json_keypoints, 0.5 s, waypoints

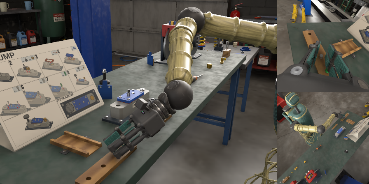R 628 520 47, 59 60 -53, 71 -70 0, 26. Camera 326 1094 453, 35 -87 -36, -93 -38 0
{"arm": {"points": [556.5, 447.2, 110.5, 611.4, 535.7, 46.7, 644.1, 503.6, 46.7]}}

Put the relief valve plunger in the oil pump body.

{"arm": {"points": [556.9, 447.4, 111.4, 620.6, 526.7, 46.9, 634.9, 512.7, 46.8]}}
